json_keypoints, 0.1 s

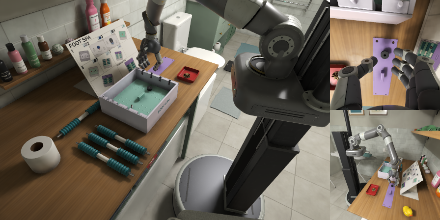R 567 -351 72, 1 0 -100, 96 -28 1, 40, tips 0 -33 176, 30 31 178, 0 30 178, -30 31 178. Base. Camera 317 683 731, 10 -71 -69, -98 -19 6
{"arm": {"points": [564.8, -351.0, 191.6, 537.8, -342.2, 71.2, 595.3, -359.1, 72.0], "thumb": [0.0, -32.8, 176.2], "index": [30.3, 30.8, 177.9], "middle": [0.0, 30.4, 178.3], "ring": [-30.3, 30.6, 178.4]}, "base": [0.0, 0.0, 0.000]}

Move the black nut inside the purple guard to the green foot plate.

{"arm": {"points": [563.7, -349.1, 187.0, 537.7, -341.4, 66.3, 595.6, -358.5, 67.8], "thumb": [0.0, -32.0, 176.4], "index": [30.3, 30.9, 177.9], "middle": [0.0, 30.3, 178.3], "ring": [-30.3, 30.7, 178.3]}, "base": [0.1, 0.0, 0.000]}
